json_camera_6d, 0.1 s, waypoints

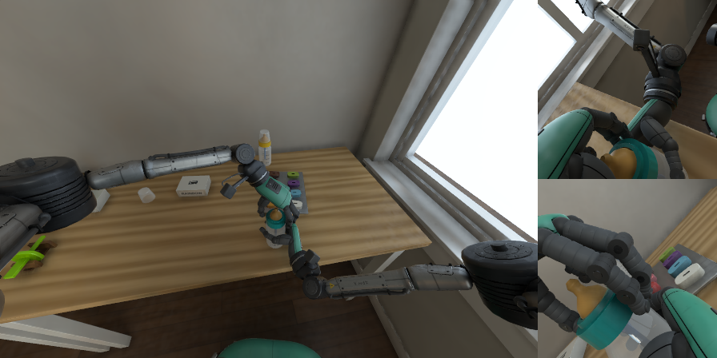R -6 146 579, -89 -25 39, 46 -61 65, 25, tips 15 23 123, 21 67 124, 5 58 125, -12 64 121, -27 78 109. L 20 117 537, -2 73 68, -94 -25 25, 69, tips 15 -5 125, 24 -88 125, 6 -89 126, -10 -40 66, -21 -38 58. Base. Head 4 38. Camera 574, 0 -74 -67
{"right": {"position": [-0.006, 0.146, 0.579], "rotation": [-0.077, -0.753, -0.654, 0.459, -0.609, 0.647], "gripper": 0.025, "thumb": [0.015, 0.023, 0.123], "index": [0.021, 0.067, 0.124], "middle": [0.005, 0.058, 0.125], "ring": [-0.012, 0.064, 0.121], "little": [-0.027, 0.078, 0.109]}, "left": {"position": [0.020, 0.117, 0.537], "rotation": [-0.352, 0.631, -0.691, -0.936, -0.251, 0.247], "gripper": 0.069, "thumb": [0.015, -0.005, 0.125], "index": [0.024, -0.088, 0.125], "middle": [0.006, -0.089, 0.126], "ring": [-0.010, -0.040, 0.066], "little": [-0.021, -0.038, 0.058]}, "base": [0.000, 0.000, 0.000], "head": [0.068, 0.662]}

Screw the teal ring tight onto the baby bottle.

{"right": {"position": [-0.005, 0.146, 0.580], "rotation": [-0.074, -0.755, -0.652, 0.462, -0.605, 0.648], "gripper": 0.010, "thumb": [0.016, 0.049, 0.117], "index": [0.020, 0.054, 0.121], "middle": [0.004, 0.051, 0.122], "ring": [-0.012, 0.059, 0.119], "little": [-0.027, 0.077, 0.109]}, "left": {"position": [0.021, 0.117, 0.536], "rotation": [0.372, 0.635, -0.677, -0.928, 0.248, -0.277], "gripper": 0.069, "thumb": [0.014, -0.004, 0.125], "index": [0.024, -0.088, 0.125], "middle": [0.006, -0.089, 0.126], "ring": [-0.010, -0.040, 0.066], "little": [-0.021, -0.038, 0.059]}, "base": [0.000, 0.000, -0.001], "head": [0.063, 0.665]}
